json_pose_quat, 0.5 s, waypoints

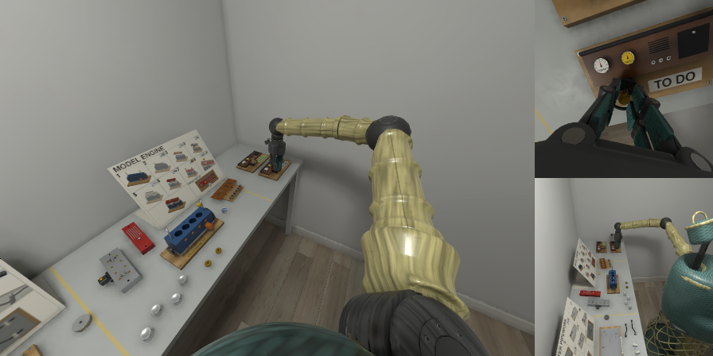R 828 -551 61, 0 0 -100, -5 -100 0, 22. Base. Camera 124 -48 623, 68 -43 -60, -53 -85 0
{"arm": {"position": [0.828, -0.551, 0.061], "rotation": [0.001, -1.000, 0.027, 0.002], "gripper": 0.022}, "base": [0.000, 0.000, 0.000]}

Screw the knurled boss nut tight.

{"arm": {"rotation": [0.001, -0.989, 0.148, 0.002], "gripper": 0.000}, "base": [0.000, 0.000, 0.001]}
